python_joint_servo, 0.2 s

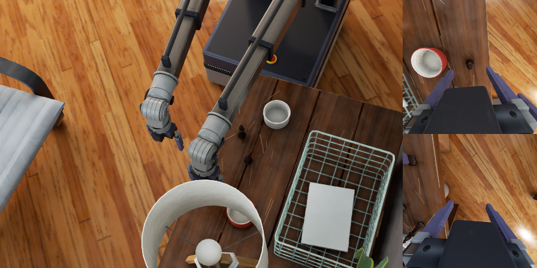R joints -8 185 189 0 -90 8, 818 -69 85, 0 0 -100, 0 -100 0, 80. L joints -4 204 232 0 -85 4, 905 110 86, 8 0 -100, 0 -100 0, 80. Torso joints 344. Camera 1329 470 1636, -34 -26 -90, -41 90 -11
right.servo_j([-0.131, 0.185, 0.189, 0.000, -1.571, 0.131])
right.gripper.move(0.080)
left.servo_j([-0.071, 0.204, 0.232, -0.003, -1.486, 0.072])
left.gripper.move(0.080)
torso.move(0.344)

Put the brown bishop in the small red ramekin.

left.servo_j([-0.072, 0.205, 0.233, -0.003, -1.484, 0.072])
